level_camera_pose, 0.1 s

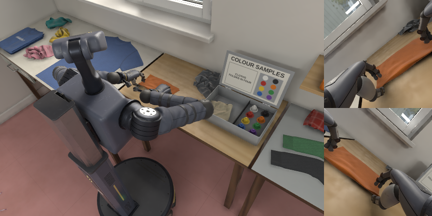R -94 983 971, 18 94 28, 56 -33 76, 26, tips 15 26 124, 24 67 125, 6 68 125, -10 40 66, -22 39 59. L -251 984 1106, 25 94 23, -65 34 -69, 27, tips 15 -26 124, 24 -68 125, 6 -68 125, -10 -41 64, -21 -39 60. Base. Camera 1006, -8 75 66, 99 11 0
R477746493518594528556467576026t500500500i500500500m500500500r500500500l500500500 L437746527525594523435534431027t500500500i500500500m500500500r500500500l500500500 B500500500

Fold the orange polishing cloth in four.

R476745492515596523557472577033t500497500i500503500m500502500r500500501 L437746526521596519434528430035t500505500i500497500m500497500r500501501
